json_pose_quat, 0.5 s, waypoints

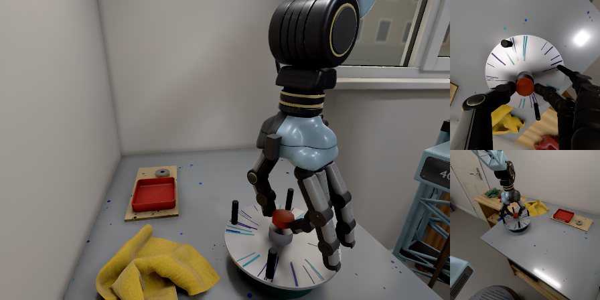R 578 -146 110, 1 0 -100, -23 97 0, 32, tips 0 -29 176, 30 95 176, 0 26 178, -30 98 175. Camera 836 86 361, -47 -79 -38, -86 50 3
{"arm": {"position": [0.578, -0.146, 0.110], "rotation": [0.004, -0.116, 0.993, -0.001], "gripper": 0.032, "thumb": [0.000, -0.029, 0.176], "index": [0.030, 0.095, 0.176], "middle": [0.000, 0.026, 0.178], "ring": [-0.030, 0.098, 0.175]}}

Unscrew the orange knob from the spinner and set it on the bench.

{"arm": {"position": [0.576, -0.146, 0.111], "rotation": [0.001, -0.379, 0.925, -0.002], "gripper": 0.017, "thumb": [0.000, -0.014, 0.171], "index": [0.030, 0.094, 0.177], "middle": [0.000, 0.004, 0.169], "ring": [-0.030, 0.098, 0.176]}}
